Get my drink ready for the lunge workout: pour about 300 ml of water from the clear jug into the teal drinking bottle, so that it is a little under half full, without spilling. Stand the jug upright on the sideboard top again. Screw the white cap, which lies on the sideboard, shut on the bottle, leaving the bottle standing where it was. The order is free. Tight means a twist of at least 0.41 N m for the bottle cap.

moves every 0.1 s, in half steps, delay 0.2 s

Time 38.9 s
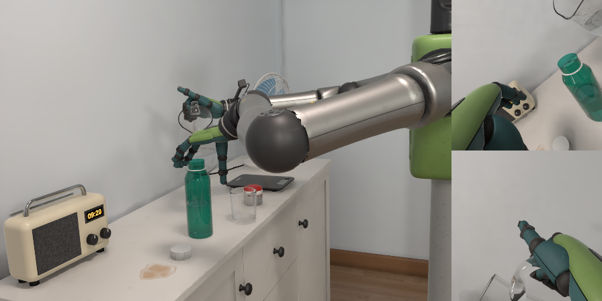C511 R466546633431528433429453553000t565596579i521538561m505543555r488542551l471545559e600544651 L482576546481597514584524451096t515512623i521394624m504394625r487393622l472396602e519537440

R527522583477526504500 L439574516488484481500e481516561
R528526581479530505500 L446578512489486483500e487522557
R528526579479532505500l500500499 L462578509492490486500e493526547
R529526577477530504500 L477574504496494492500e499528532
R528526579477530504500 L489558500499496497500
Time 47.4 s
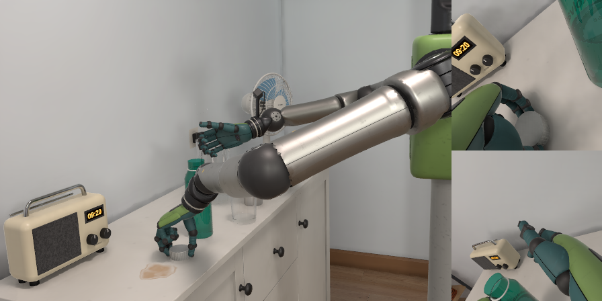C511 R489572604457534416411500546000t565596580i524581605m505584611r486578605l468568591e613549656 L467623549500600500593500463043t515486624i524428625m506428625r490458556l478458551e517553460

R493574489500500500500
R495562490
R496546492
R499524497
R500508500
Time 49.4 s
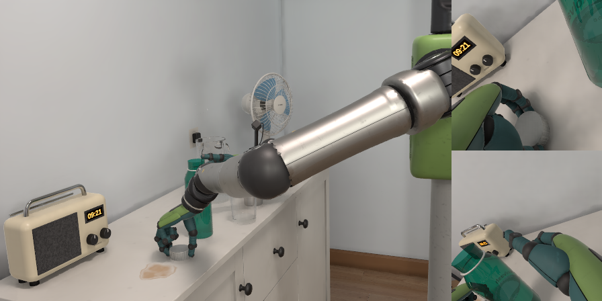C511 R487591602457534416411500546032t572549611i522599623m504593619r487588615l469576599e613566648 L467623549500600500593500463043t515487624i524428625m506428625r490457556l478458551e517553460

Rt466468499i499500500
Rt489488497r500505501
Rt495495498
Rt497501500i500497501m500497500r500499500l500501500
R493500489 L500496500
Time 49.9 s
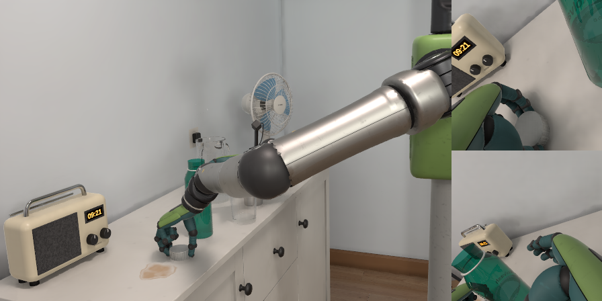C511 R487591602457534416411500546096t517488623i521606624m504606625r487606622l472601604e613566648 L467623549500600500593500463043t515487624i524428625m506428625r490457556l478458551e517553460

R486498475i500498501 L500494500
R479498464e467478496 L500492500
R473500458e459472495 L500492500
R474504456e456470492 L500492500
R477506457e453462493 L498492499
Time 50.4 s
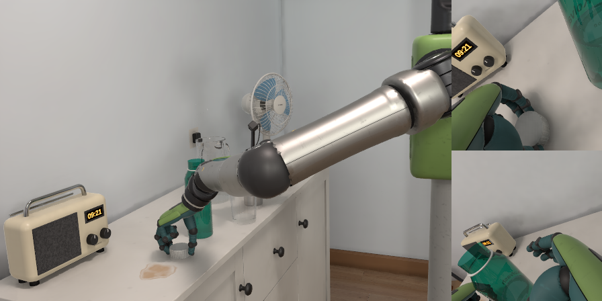C511 R483591595457534416411500546096t515490624i521603625m504603625r487603622l472602603e606562647 L467622549500600500593500463043t515487624i524428625m506428625r490457556l478458551e517552460

R479508460e446442495 L500492500
R479510460e435422491 L500492500
R481508465e444436485 L500492500
R483506472e462468482 L500490500
R489506483
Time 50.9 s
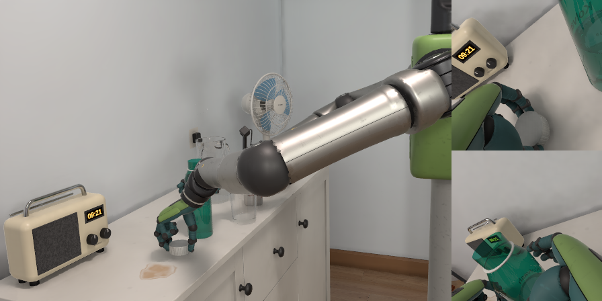C511 R477593583457534416411500546096t515490624i521603625m504603625r487603622l472602603e592547644 L467619549500600500593500463043t515487624i524428625m506428625r490457556l478458551e516551459

hold
hold
Rt500504501i500497501m500497501 L500468500500496500500
Rt500508501i500493501m500494501r500496500l500498501 L501436503500494500500
Rm500495500 L502418505500488500500t504464490i497520494m500518493
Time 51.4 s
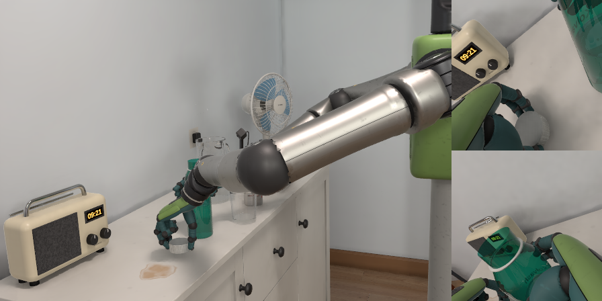C511 R476593581457534416411500546096t515491624i521603625m504603625r487603622l472602603e589546642 L467616549500600500593500464043t515487624i524428625m506428625r490457556l478458551e516550459

Rt500505500m500496500 L504418508498480499500t503466491i497518495m500517494e487466512
Rt500504500i500497500m500496500r500496500 L505414510498474499500t503464491i497519495m500518494e486462520
Rt500504500m500495500 L506412513500472500500t503459488i497522494m499520493e486464527
Rt500504500i500497500r500496500l500503498 L504412512501470498500t504455485i497524492m499521491
Rt500504500i500497500m500495500r500496500 L504412512499470497500t504453484i497525492m498522491
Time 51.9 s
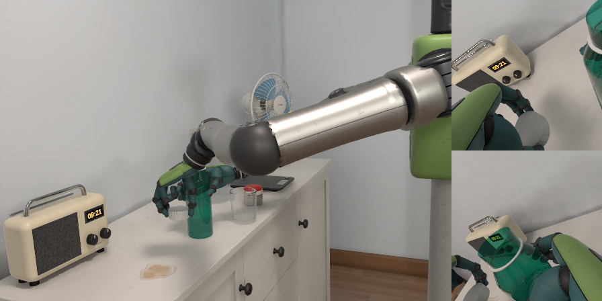C511 R476593581457534416411500546079t515501625i521594626m504595626r488597622l472600604e589546643 L468593551499600500598501483043t516487624i524428625m507428625r490457556l478458551e513541462

Rt500504500m500495500r500496500l500503498 L505414515498470499500
Rt500504500i500497500m500495500r500496500 L506416517500470500500
Rt500504500m500495500r500496500l500501500 L508424524498470499500e491460554
Rt500504500i500497500m500495500r500496500 L512436536498470499500t503456486i497523493m500521492
Rt500499500m500495500r500496500 L516452555498472499500t503455485
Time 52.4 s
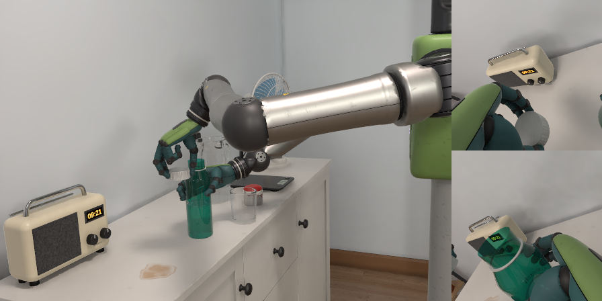C511 R476593581457534416411500546068t515506624i521590626m504587625r488591622l472604602e589546642 L469570556500600500599500512043t516486625i524429625m506428625r490457556l478458551e510531473

R500500500i500497500m500495500r500496500 L520470567500472500500t502462489i498520494m500518493
Rm500495500r500496500 L523488577500474500500t502466491i498518495m500516494
Ri500498500m500495500r500496500 L525500582498476499500e518478601
Ri500497500m499500500r500495500 L525506577498478499500e523470592
Rm500501500r500495500 L521506565500482500500t502463490i498519495m500517494e524482579
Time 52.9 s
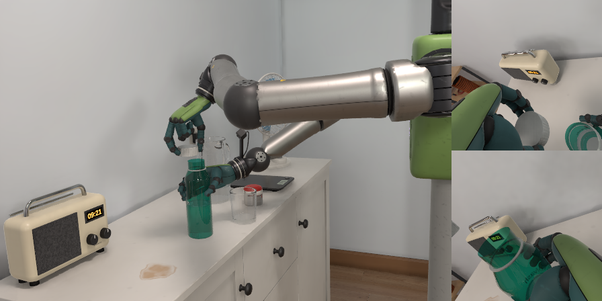C511 R476593581457534416411500546064t515505624i521587626m504581626r488585622l472604602e589546642 L475563574500600500593500537043t516487624i523429625m507428625r490457556l478458551e513526499

R501504498i500497500r500500499 L513516545500488500500t503459488i498521494m499519493
R500506500i500497500 L508522524500494500500t503460489
Ri500496500 L503516510t502466491i497518495m499516494
hold
R502502501i500496500
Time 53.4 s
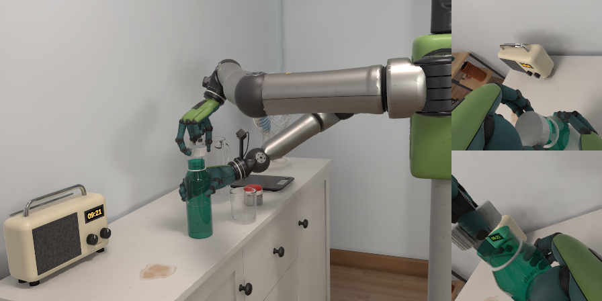C511 R476594581457534416411500546062t515505624i521582626m504582626r488585621l472604602e589547642 L478566585500600500589500546043t516487624i524429625m506428625r490457556l478458551e517525512

Ri500495500
Ri500494500 L500502500
Rt500508500i500496499m500497499 L496508499
Rt501527497i500488497m500492498r500497500l500499501 L491514497
Rt503543491i500480495m500488497r500495500l500498501 L493516497
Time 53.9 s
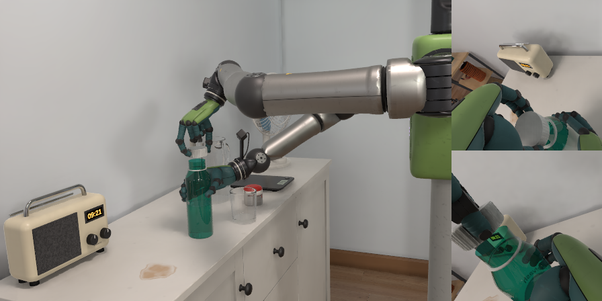C511 R476594581457534416411500546059t515505624i521578626m504581626r488584621l472604602e589547642 L478567585500600500589500546043t515487624i523428625m506428625r490457556l478458551e517525512

Rt503544489i499476494m500487497r500493500 L496514499
Rt503544488i499473493m500484496 L498514499
Ri499472493m500483496r500492500 L498512499
L500512500t502463491i498519495m500517494
Lt503459488i498521494m500519492
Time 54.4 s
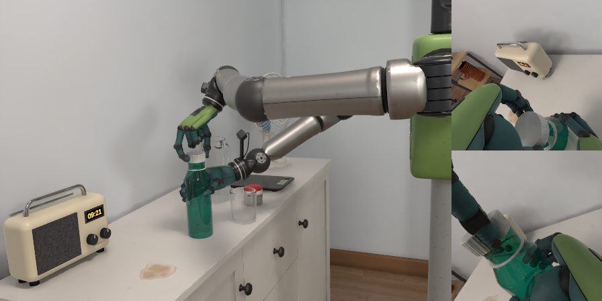C511 R476594581457534416411500546053t516511624i521578625m504581625r487584621l472602603e589547642 L477570584500600500589500546043t515487624i523429625m506428625r490457556l478458551e517527511

Lt504455486i498523493m499521491
Lt505453484i498524492m499522491
hold
L501508498
L500504500
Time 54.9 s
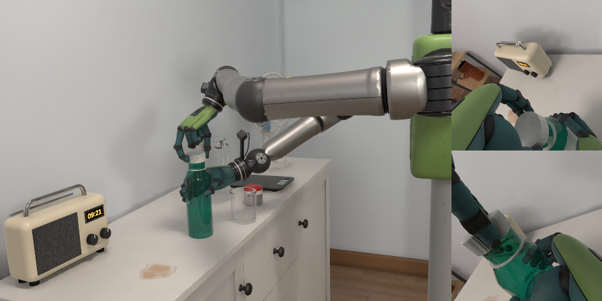C511 R476594581457534417411499546053t515511624i521578625m504580625r487584622l472602603e589547642 L477570584500600501589499546043t514487624i524429625m507428625r490457556l478458551e517527511

L496504500
L493506502
L494506500
L496504494499498502500t507453484
L499506491
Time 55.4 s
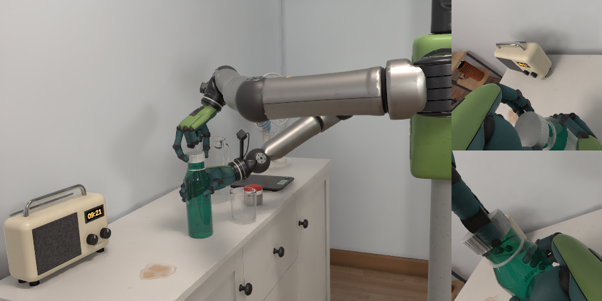C511 R476594581457534416411500546053t516511624i520578625m504580625r487584622l472602603e589547642 L476570585501600500589499545043t513487624i524430625m508428625r490457556l478458551e517527512

L502506490
R501500503t502543488r501492499 L503506493
L504506495
L505506498
L506506500
